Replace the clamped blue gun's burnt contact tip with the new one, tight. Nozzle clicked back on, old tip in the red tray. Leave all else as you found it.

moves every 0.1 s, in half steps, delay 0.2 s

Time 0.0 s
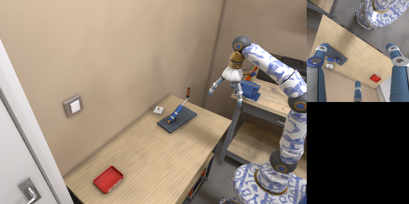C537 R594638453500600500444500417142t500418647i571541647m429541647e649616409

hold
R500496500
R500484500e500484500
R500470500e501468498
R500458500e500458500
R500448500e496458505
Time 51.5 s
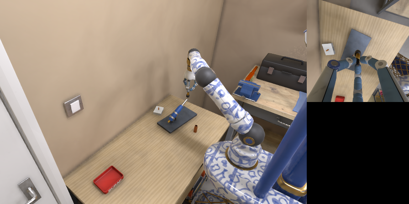C537 R563687539499600500560500420009t500488647i511506647m489506647e565619458

R500498500500468500500t500502499i497498498m503498498
R500500500500442500500t500506496i492495494m509496494
R501500498500420500500t500510494i487492491m514493491e511490500
R500500500500406500500t500511494i487491491m515493491
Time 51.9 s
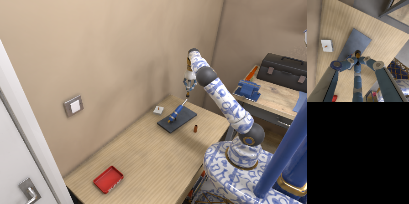C537 R563687539499600500574500432005t500490647i509506648m490505647e565618458

R500498500500398500500
R502498501500392500500
R502498501500392500500
R500498500500392500500
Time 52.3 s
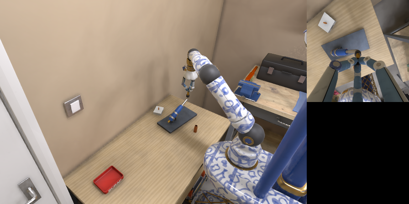C537 R563687539500600500600500497003t500491646i508505646m491504646e569615458

R500498500497392501500
R502498501497392501500e517492505
R502498501500392500500
R500498500500392500500
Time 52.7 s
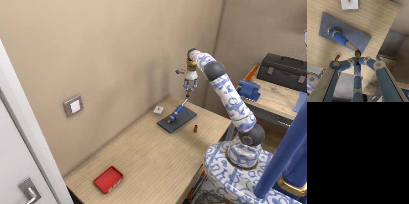C537 R563687539500600499571501570003t500491647i508505646m491504646e574612460

R500498500499392502500
R502498501499392502500
R500498500500392500500
R500498500500392500500
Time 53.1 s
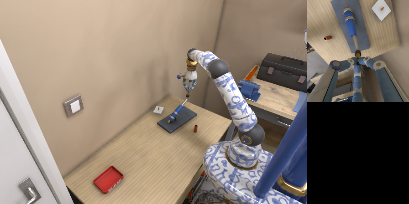C537 R563687539500600500498500600003t500491647i508505646m491504646e578610461

R500498500500392500500
R500498500500392500500
R500498500498392499500
R502498501497392501500e515498506
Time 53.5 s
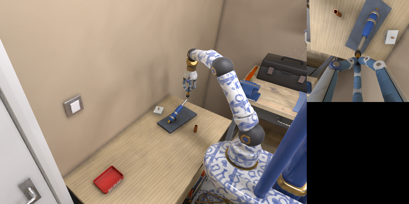C537 R563687539501600500427500568003t500491647i508505646m491504646e583607462

R502498501499392502500
R500498500500392500500
R500498500500392500500
R500496500500392500500
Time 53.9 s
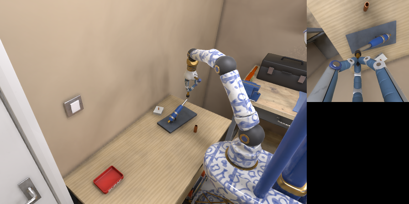C537 R564687539500600500400500494003t500491646i508505646m491504646e587606463

R500498500499392502500
R500498500499392502500
R500498500500390500500
R500498500500392500500
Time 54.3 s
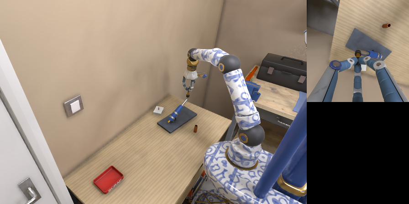C537 R564686539500600500435500424003t500491646i508505646m491504646e592606465

R498498499500400500500
R500498500500436500500
hold
hold
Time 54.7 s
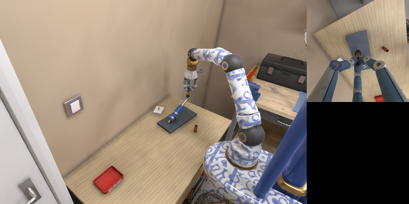C537 R563686539500600500504500400003t500491646i508505646m491504646e596605466

hold
R500486500500496500500t500511494i488492492m514495492
R499472497499492502500
R493458491501488503500
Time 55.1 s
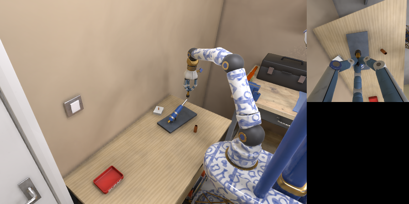C537 R563686539500600500509500400003t500491646i508505646m491504646e596605467

R485450480501486503500t500509495i489493493m511494493
R465466459500484500500t500507497i491495495m509495495
R448488438500482500500i490495495m508494495
R435506424501482503500t500507496
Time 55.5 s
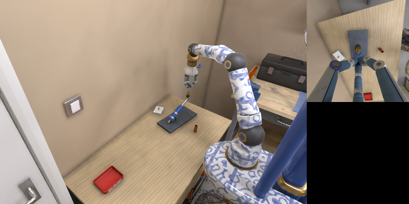C537 R561677536498600501518501402004t500491646i509504647m492506646e598603464

R434516417501484503500i490496495
R434524417499484502500t500508495i489495494m509494494
R431528418499484502500t500507496i490496494e480488465
R431528418499482502500m509494495
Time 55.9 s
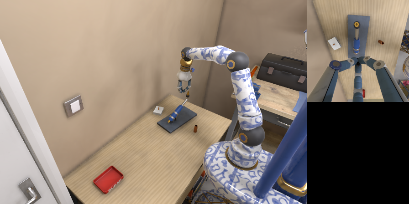C537 R547679519497600502531502405004t500491646i509504647m492506646e596598455

R432526416501482503500
R433528419501484503500i490496495
R433528419499484502500
R433528419499482502500
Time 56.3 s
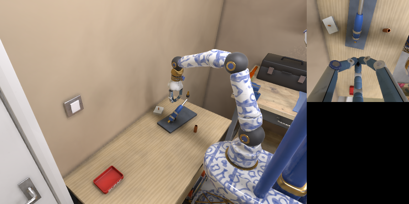C537 R532685501496600502543503410004t500491646i509505646m491505646e592596449

R433528419501482503500
R433528419501484503500
R433528419501484503500
R433528419499482502500
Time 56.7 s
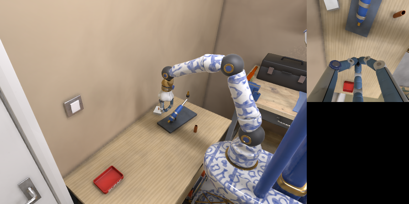C537 R518691484495600502554504416004t500491646i509505646m491505646e586597445

R434528417499482502500
R433528419501484503500
R433528419501484503500
R433528419501482503500m509493494
